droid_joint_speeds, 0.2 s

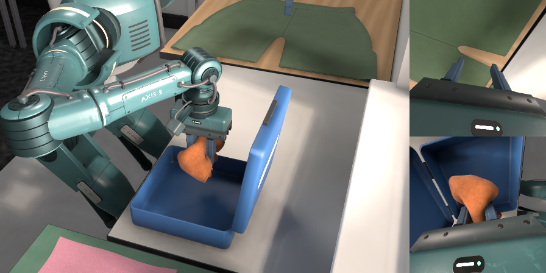R joints 114 74 -105 124 99 -93 141, 357 -312 112, 0 -1 -100, -100 4 0, 26. L joints 93 75 -78 103 95 -104 35, 414 396 142, 0 -1 -100, 9 -100 1, 60. Torso joints 250. Base. Camera 601 -1065 785, -24 75 -62, 96 29 -1

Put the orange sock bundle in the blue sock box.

[-0.07, 0.01, -0.03, 0.02, -0.07, 0.07, 0.00, 0.77, 0.00, 0.00, 0.00, 0.00, 0.00, 0.00, 0.00, 0.45, 0.000, 0.000, 0.000, 0.00]
